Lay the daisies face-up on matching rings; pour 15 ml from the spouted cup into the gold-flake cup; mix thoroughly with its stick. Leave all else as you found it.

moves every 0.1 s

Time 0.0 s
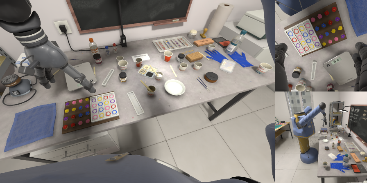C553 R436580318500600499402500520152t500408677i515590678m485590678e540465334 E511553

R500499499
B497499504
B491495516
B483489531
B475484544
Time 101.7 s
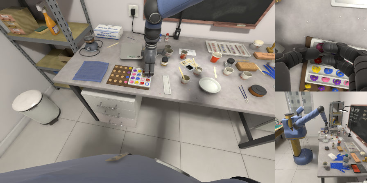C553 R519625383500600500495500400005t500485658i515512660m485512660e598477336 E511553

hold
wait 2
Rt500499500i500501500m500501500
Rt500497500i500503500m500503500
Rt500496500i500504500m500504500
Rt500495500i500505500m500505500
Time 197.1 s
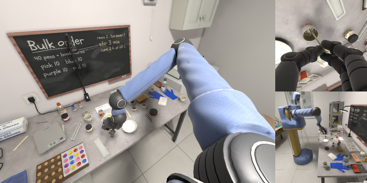C536 R454664370463584539408462494000t500494676i515508677m485507677e560540399 E466536

R510499511
R501498513
R491498510e505499499
R485499502
R485499493
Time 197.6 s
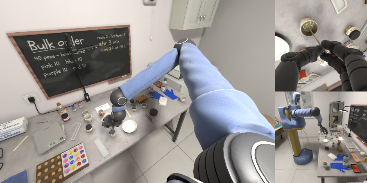C536 R452664374463584539408462494000t500494676i515508677m485507677e563540399 E466536

R491498486
R499498484
R507499487
R513499495
R514498504
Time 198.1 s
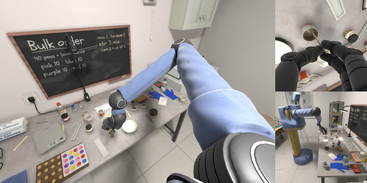C536 R455664370463584539408462494000t500494676i515508677m485507677e560540399 E466536

R511498511e529503497
R501499513e517501498
R491499510
R485499502
R484498492
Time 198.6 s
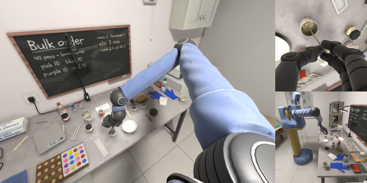C536 R452664374463584539408462494000t500494676i515508677m485507677e564540399 E466536

R490498486
R499498484
R508499488
R514499495e516502499
R514499504e527502497
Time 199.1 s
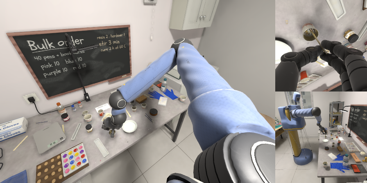C536 R454664370463584539408462494000t500494676i515508677m485507677e560540399 E466536

R510498510
R501498512
R491498510
R485499502
R484499493
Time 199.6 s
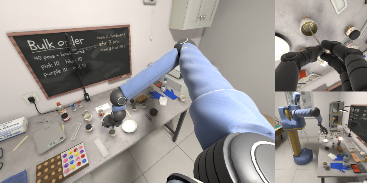C536 R452664374463584539408462494000t500494676i515508677m485507677e564540399 E466536

R490499486e482499502
R499498484e489498501
R508498488
R514499495
R514499504
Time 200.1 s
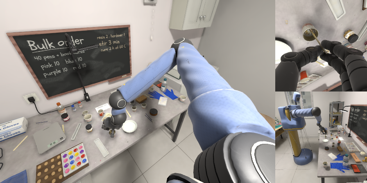C536 R455664370463584539408462494000t500494676i515508677m485507677e560540399 E466536

R510499511
R501498513
R492498510
R486499502e489500502
R485499493e481496502
